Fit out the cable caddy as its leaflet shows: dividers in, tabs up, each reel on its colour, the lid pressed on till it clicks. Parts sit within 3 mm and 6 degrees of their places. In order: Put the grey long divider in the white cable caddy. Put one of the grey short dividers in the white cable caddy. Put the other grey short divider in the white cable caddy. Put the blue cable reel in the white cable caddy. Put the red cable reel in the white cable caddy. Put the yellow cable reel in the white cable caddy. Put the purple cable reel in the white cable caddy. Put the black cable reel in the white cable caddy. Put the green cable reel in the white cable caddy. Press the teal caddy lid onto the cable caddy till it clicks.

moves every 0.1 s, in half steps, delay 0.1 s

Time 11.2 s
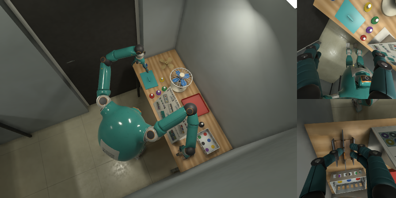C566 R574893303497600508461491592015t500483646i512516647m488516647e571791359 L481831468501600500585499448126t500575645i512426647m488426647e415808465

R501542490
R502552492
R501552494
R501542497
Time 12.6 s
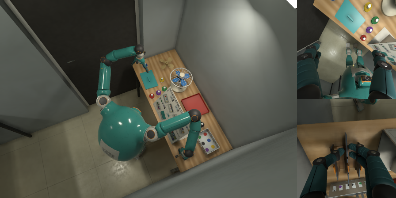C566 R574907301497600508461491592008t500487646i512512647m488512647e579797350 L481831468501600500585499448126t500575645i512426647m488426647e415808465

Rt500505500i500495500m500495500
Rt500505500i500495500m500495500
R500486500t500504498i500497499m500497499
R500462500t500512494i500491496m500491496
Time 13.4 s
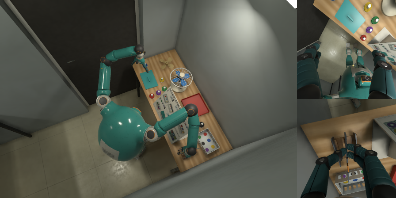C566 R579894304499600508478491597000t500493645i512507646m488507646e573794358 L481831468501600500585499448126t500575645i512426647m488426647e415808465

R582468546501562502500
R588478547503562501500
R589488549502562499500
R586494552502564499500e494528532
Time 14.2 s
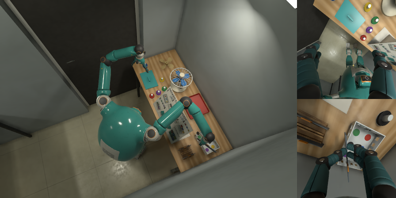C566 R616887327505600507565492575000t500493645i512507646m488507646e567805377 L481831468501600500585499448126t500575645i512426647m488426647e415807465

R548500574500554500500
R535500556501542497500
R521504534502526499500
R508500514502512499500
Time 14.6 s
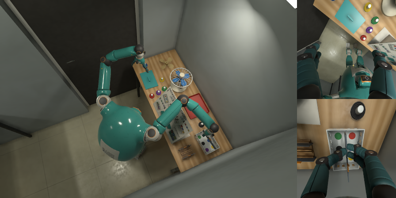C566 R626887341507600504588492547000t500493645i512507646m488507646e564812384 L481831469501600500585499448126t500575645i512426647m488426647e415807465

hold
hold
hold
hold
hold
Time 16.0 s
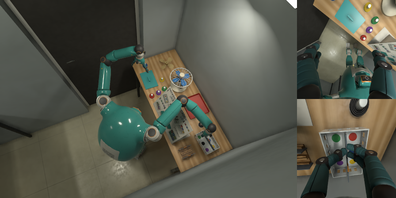C566 R626898340510599500589491545000t500493645i512507646m488507646e564819386 L481831468501600500585499447126t500575645i512426647m488426647e415808465

R500524500
R500524500
R500524500
R500522500
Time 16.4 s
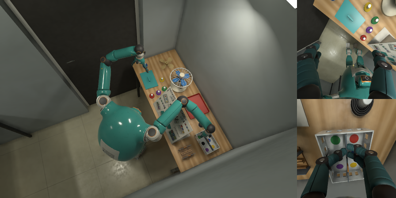C566 R626903340510599500589491545000t500493645i512507646m488507646e565822386 L481831468501600500585499448126t500575645i512426647m488426647e415808465

R500522500
R500520500
R500512500
hold
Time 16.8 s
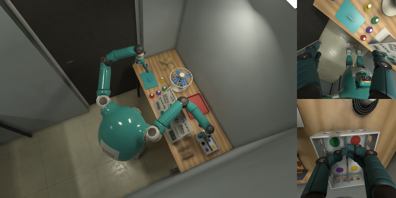C566 R626908340510599500589491545000t500493645i512507646m488507646e566825386 L481831468501600500585499448126t500575645i512426647m488426647e415808465

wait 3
R500502500t500510495i500492497m500491496
Rt500499500i500499500m500499500
Rt500498500i500501500m500501500
Rt500498500i500503500m500503500
Rt500497500i500504500m500504500
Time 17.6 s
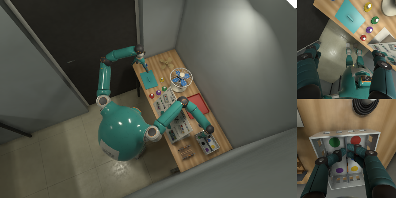C566 R626908341510599500589491545000t500491645i512508647m488508647e566825386 L481831468501600500585499448126t500575645i512426647m488426647e415808465

Rt500493500i500507500m500507500
hold
hold
hold
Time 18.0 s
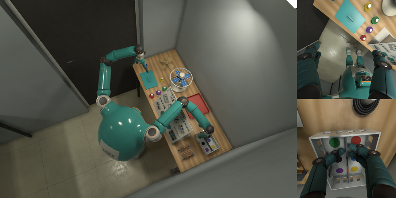C566 R626908341510599500589491545011t500485645i512514646m488514647e566825386 L481831468501600500585499448126t500575645i512426647m488426647e415808465

hold
R500484500
R500460500
R493444488500490500500t500499500e496458493
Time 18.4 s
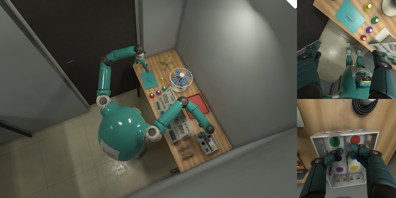C566 R626906340510599500589491545015t500484645i512516646m488516647e566825386 L481831468501600500585499448126t500575645i512426647m488426647e415808465

R483444466500470500500e505450481
R473456444501454502500e513452471
R460476431501444502500
R446490428501438502500
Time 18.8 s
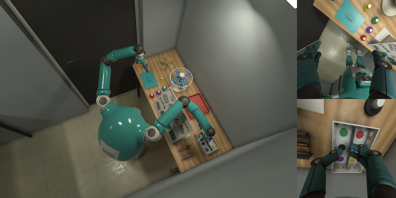C566 R621895332510599503575491566016t500483645i512516646m488516647e566815383 L481831468501600500585499448126t500575645i512426647m488426647e415807465

R435496437501436502500
R425496450498436501500
R418498462498436501500e498466482
R414500471499436503500e498466482
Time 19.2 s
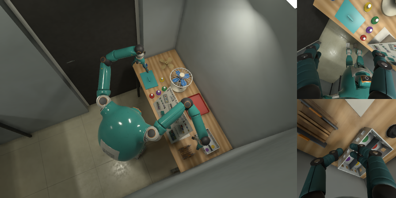C566 R606894319506600508536491593016t500483645i512516646m488516647e570808376 L481831468501600500585499448126t500575645i512426647m488426647e415807465

R412500475498436504500e496472486
R413500476498436504500e493474488
R411500477499436503500
R420502481499444503500
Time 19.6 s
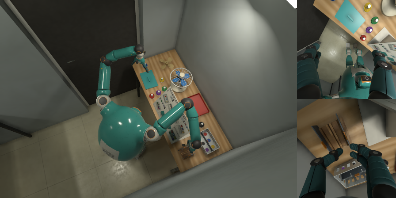C566 R586894314500600509489491599016t500483645i512516646m488516647e568800372 L481831468501600500585499448126t500575645i512426647m488426647e415807465

R441500487498456501500
R464500494498472501500
R485500498
R497500499499498503500
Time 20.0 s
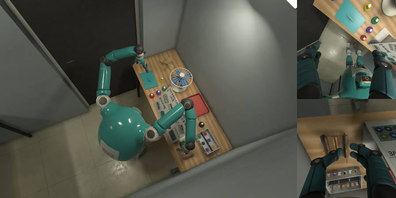C566 R575894312498600508462491592016t500483645i512516646m488516647e568797370 L481831468501600500585499447126t500575645i512426647m488426647e415807465

hold
R500500500500500500500
hold
hold
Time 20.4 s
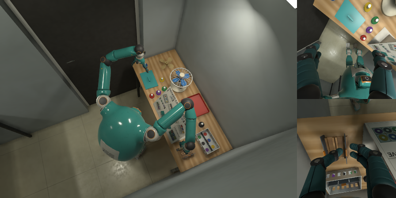C566 R575894312497600508462491592016t500483645i512516646m488516647e568798371 L481831468501600500585499447126t500575645i512426647m488426647e415807465

hold
R499520498
R498540497
R498548497
R499546498
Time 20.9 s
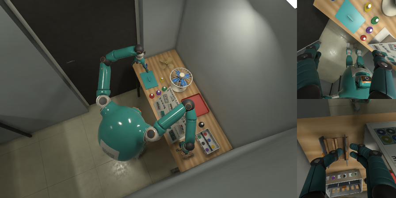C566 R574899311497600508462491592016t500483645i512516646m488516647e570800369 L481831469501600500585499448126t500575645i512426647m488426647e415807465

R500538500
R500528500e513510487
R500516500
hold
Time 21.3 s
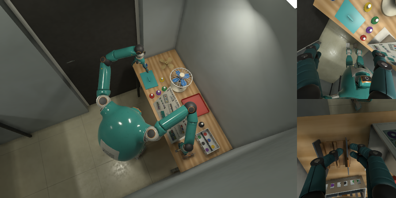C566 R574907311497600508462491592016t500483645i512516646m488516647e575804366 L481831469501600500585499447126t500575645i512426647m488426647e415807465

hold
hold
hold
Rt500504500i500495500m500495500
hold
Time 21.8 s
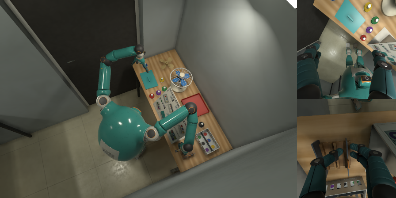C566 R574908311497600508462491592016t500483645i512516646m488516647e575804366 L481831468501600500585499448126t500575645i512426647m488426647e415807465

Rt500504500i500495500m500495500
Rt500504500i500495500m500495500
Rt500504500i500495500m500495500
Rt500504500i500495500m500495500
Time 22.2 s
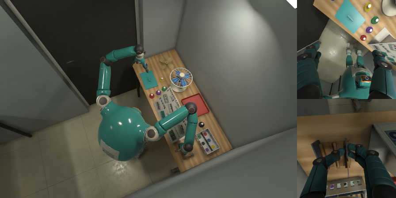C566 R574908311497600508462491592005t500488645i512510647m488510647e575804366 L481831468501600500585499448126t500575645i512426647m488426647e415807465

Rt500504500i500495500m500495500
Rt500503499i500497499m500497499
Rt500511495i500492496m500491496
Rt500518490i500486492m500485492
R502490499t500520488i500484491m500484491
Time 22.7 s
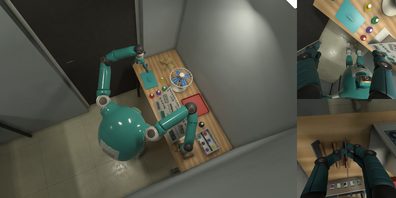C566 R574908311497600508462491592000t500490645i512507647m488507647e575804366 L481831468501600500585499448126t500575645i512426647m488426647e415807465

R502468499t500520489i500484492m500483491
R512450504
R533442512500498500500
R558446521
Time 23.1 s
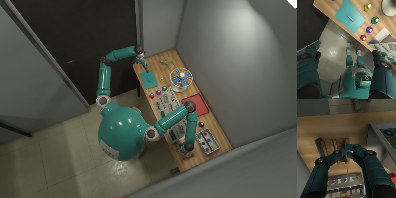C566 R576901311497600508462491592000t500492644i512506646m488506646e572801368 L481831468501600500585499447126t500575645i512426647m488426647e415807465

R574456525500496500500
R583468529
R585476532500496500500
R584484537
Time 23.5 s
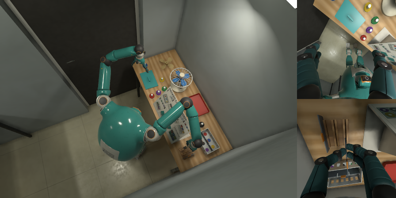C566 R591891317497600508459492591000t500492644i512506646m488506646e567799373 L481831468501600500585499448126t500575645i512426647m488426647e415807465

R585492542500496500500
R584500545
R582508546502496499500
R570510537
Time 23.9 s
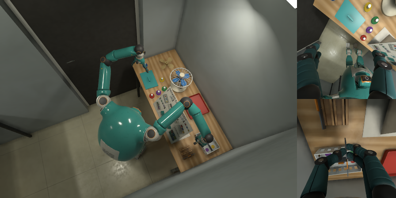C566 R610889325496600507457492590000t500492644i512506646m488506646e568804375 L481831468501600500585499448126t500575645i512426647m488426647e415807465

R550510528502498499500
R529506517
R511502507
hold
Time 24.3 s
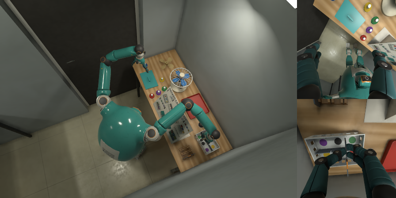C566 R621891332496600508456491589000t500492644i512506646m488506646e571808375 L481831468501600500585499448126t500575645i512426647m488426647e415807465

hold
R500500500
hold
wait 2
R498516504497500499500
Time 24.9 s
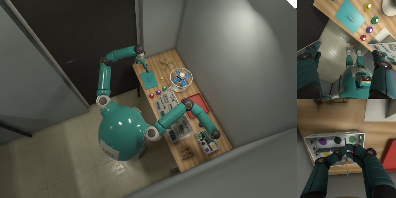C566 R622891332496600508456491589000t500492644i512506646m488506646e571808374 L481831468501600500585499448126t500575645i512426647m488426647e415807465

R496530505496500498500
R497532502
R498528501e506510499
R500524500e505506497
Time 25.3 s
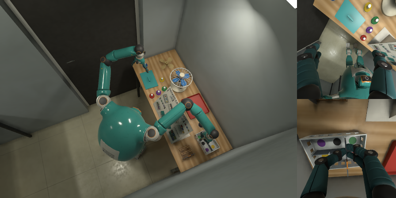C566 R621896332497600506455493589000t500492644i512506646m488506646e571811376 L481831469501600500585499448126t500575645i512426647m488426647e415807465

R500524500
R502522499
R499526498
R500524500
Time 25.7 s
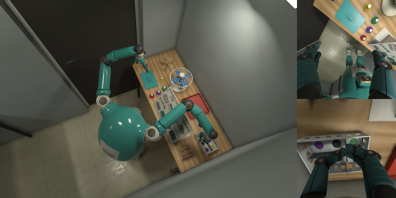C566 R621902332497600506455493589000t500492644i512506646m488506646e572813375 L481831468501600500585499448126t500575645i512426647m488426647e415807465

R500524500
R500524500
R500522500
R500514500
